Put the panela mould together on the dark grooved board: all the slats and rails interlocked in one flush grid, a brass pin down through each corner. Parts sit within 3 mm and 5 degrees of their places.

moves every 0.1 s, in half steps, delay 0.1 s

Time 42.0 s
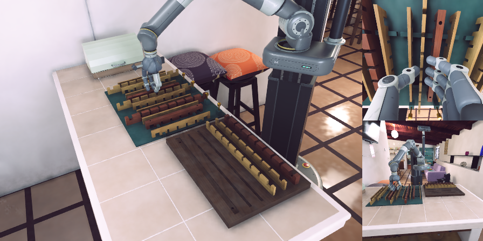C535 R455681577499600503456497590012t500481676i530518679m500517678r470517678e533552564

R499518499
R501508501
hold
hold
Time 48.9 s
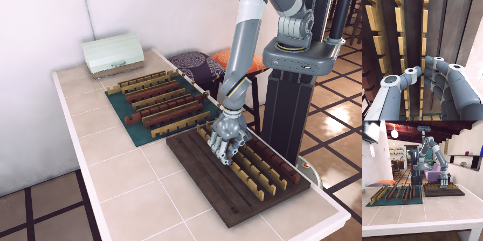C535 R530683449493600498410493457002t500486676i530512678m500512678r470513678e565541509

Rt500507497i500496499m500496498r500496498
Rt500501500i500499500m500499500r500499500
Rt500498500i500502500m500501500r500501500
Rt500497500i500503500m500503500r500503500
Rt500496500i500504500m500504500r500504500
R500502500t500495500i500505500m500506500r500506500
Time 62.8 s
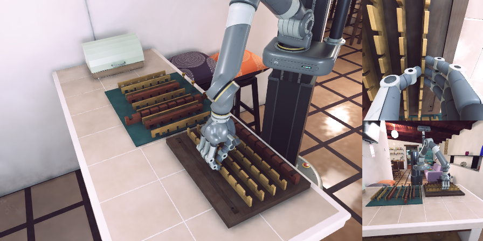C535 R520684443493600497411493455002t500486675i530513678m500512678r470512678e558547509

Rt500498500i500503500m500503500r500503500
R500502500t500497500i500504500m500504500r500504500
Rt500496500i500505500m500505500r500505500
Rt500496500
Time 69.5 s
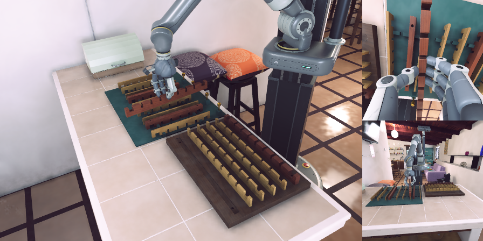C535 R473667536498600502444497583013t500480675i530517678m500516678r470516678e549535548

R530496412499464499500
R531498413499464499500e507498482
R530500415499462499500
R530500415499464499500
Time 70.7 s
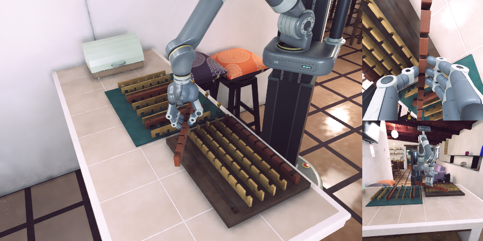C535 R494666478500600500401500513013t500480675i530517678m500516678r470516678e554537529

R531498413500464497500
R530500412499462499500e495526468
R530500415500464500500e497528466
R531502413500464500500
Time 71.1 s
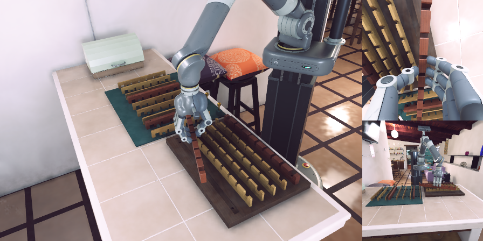C535 R501666459501600501401501484013t500480675i530517678m500516678r470516678e554542521

R531506413499464499500
R527524426500468500500
R521542442500476500500
R512550464500486500500
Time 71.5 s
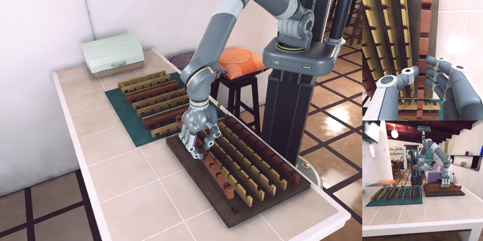C535 R507670442501600502408502460013t500480675i530517678m500516678r470516678e554549512

R504546487
R500530500
R499510501
R500502500499500499500
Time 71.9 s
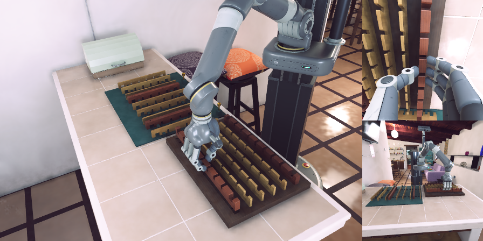C535 R508679438501600502410502456013t500480675i530517678m500516678r470516678e552556507

hold
R499498501500500500500
hold
hold
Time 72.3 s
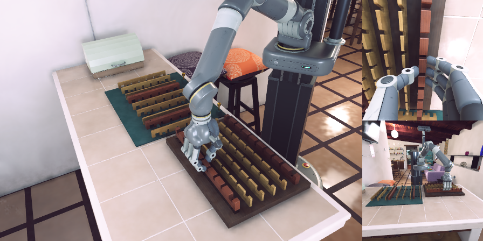C535 R508679439502600502410502456013t500480675i530517678m500516678r470516678e552557507

hold
R499508499501498499500
R497516500
R497518500
R497512500
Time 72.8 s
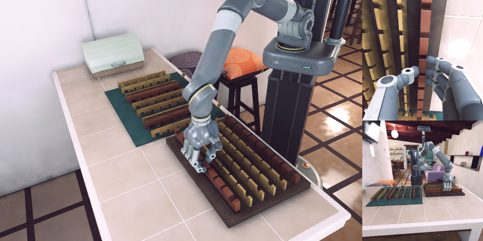C535 R508681438502600503411503455013t500480675i530517678m500516678r470516678e551558506

R499506499
R497504497
R499504496499500504500
R503504497496500510500
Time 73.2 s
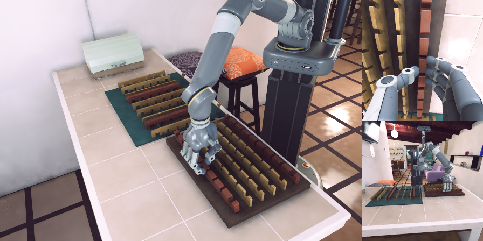C535 R507682438502600502411503455012t500480675i530517678m500517678r470516678e551559506

R507502499494500511500
R508504497494500509500
R506506497496500504500
R504506499
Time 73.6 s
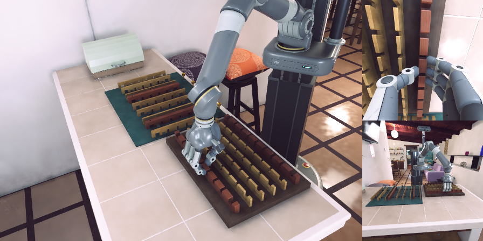C535 R508683438496600499411496456012t500480675i530517678m500517678r470516678e553556506

R504504499
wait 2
R501506499t500506498i500497499m500496499r500496499
Rt500500499i500499500m500499500r500499500
Rt500498500i500502500m500502500r500502500
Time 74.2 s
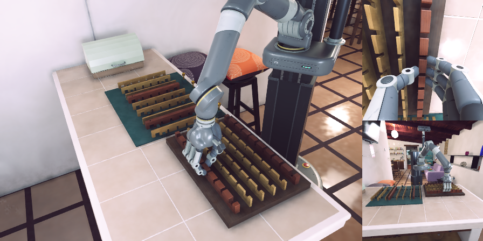C535 R508683438495600498411495456013t500480675i530517678m500517678r470517678e553556507

Rt500497500i500503500m500503500r500503500
R503502500t500497500i500504500m500504500r500504500
Rt500497500m500504500r500504500
Rt500498500i500504500m500504500r500504500
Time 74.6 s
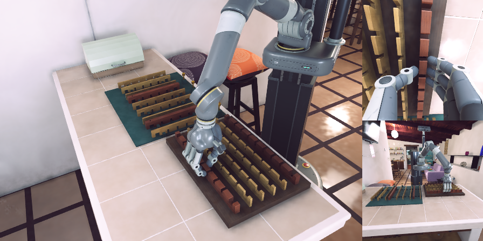C535 R508684438495600498411495455019t500477675i530520678m500520678r470520678e553556506

Rt500498501m500503500r500503500
R500496500
R500486500
R500474500t500499500i500501500m500501500r500501500
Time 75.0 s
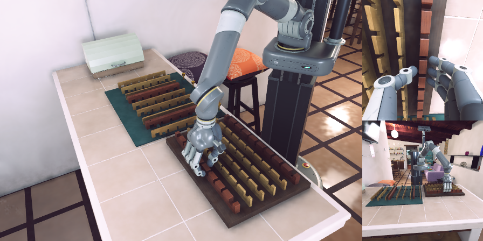C535 R508683438495600498411495455025t500475676i530523678m500523678r470523678e553556506

R500464500
R500464500
R500474500
R500484500
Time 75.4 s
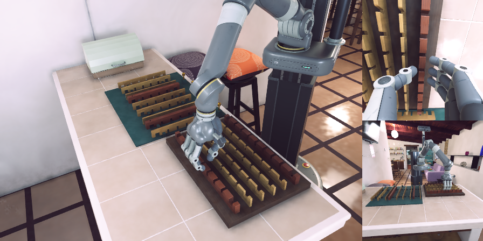C535 R508676438495600498411495455026t500474676i530524678m500524678r470524678e555552508

hold
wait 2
Rt500496502i500505502m500503501r500506502
Rt500482506i500526505m500519505r500523504
Rt500457506i500561501m500543505r500557503
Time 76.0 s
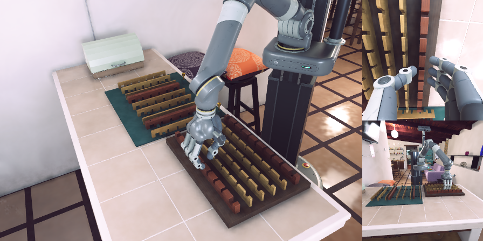C535 R508675438495600498411495455027t500474676i530525678m500524678r470525678e555551509

Rt500441500i500588482m500556500r500580488
Rt500448495i500567482m500550495r500571480
Rt500465493i500538483m500530494r500542481
Rt500484495i500516489
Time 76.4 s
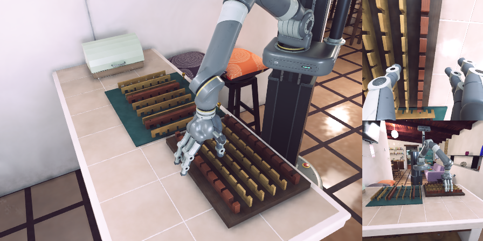C535 R508675438495600498411495455130t500423681i530605671m500577682r470599674e555551509

Ri500512490r500513490
Rr500510492
R499500504499502501500t500507499m500492500
R497500511499506501500t500511500m500488500
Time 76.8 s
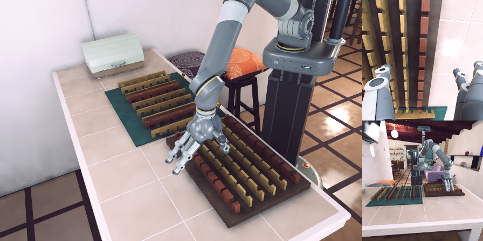C535 R508675438495600498411495455152t500408676i530623659m500590678r470621660e555551508

R495500523499512501500t500511500m500489500
R491500535500522503500t500509499m500490499
R486498548500530503500t500508499m500489499
R487498557499534501500t500507499m500489499e502476524
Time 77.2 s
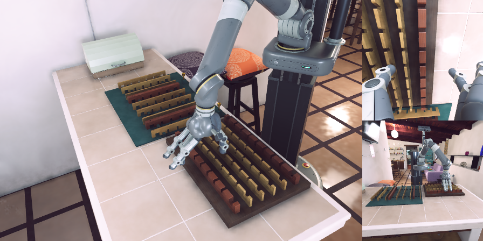C535 R507675442493600498407493465133t500420677i530625657m500577678r470624657e556548510

R485500561500536503500t500506500m500488500e502476524
R485500561500536503500t500507500m500487500
R485500558500536503500t500507500m500487501
R485500561501536504500t500508499m500487500
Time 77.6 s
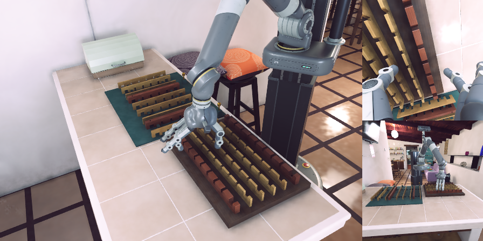C535 R504675455491600499401491491111t500427676i530625657m500562678r470624657e557543515

R485500561501536504500t500509500m500488500
R485500561500536503500t500509500m500488500
R484500560501536504500t500509500m500488500
R484500560501536504500t500510500m500488500
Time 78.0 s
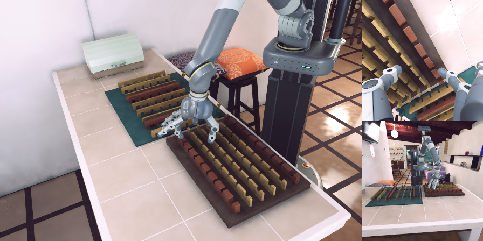C535 R500675469489599502402488519087t500436676i530625657m500548678r470624657e559539518

R485500558503536503500t500510500m500488500
R485498558503536503500t500510500m500488500
R487500560503536503500t500511500m500488500
R485500561503536503500t500512500m500488500
